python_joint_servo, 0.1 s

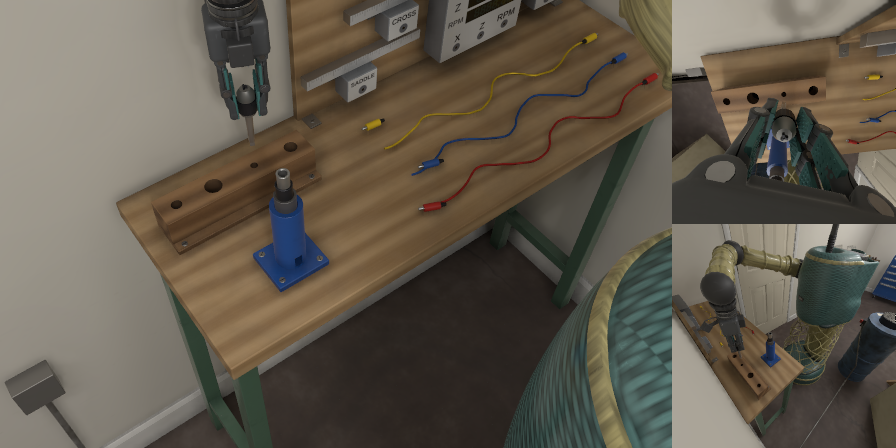R joints 105 1 87 80 105 91 -94, 701 272 211, 0 -1 -100, -13 -99 1, 27. Torso joints 592. Camera -87 403 920, 58 -20 -79, -32 -95 0
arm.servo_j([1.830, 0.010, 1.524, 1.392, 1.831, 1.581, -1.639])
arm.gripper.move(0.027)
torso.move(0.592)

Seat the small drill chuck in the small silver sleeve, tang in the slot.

arm.servo_j([1.876, 0.014, 1.539, 1.406, 1.876, 1.600, -1.458])
arm.gripper.move(0.000)
